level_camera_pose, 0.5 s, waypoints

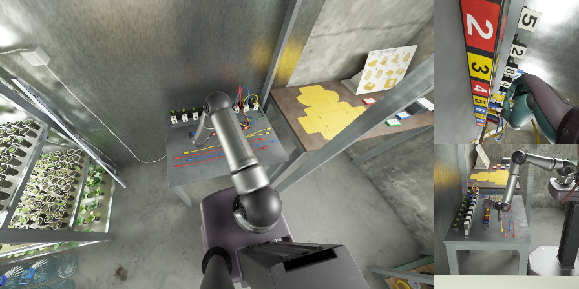R 32 783 642, 86 37 35, -32 -15 94, 0, tips 17 35 106, 19 53 108, 6 44 73, -10 40 65, -21 39 59. Base. Head -12 58. Camera 855, 0 85 53, 100 0 0
R508696410586537535468485594000t500500500i500500500m500500500r500500500l500500500 B500500500 E500500

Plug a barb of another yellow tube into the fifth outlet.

R509699410586537535468486594000t501506498i501493497m500500494r500500494l501500496
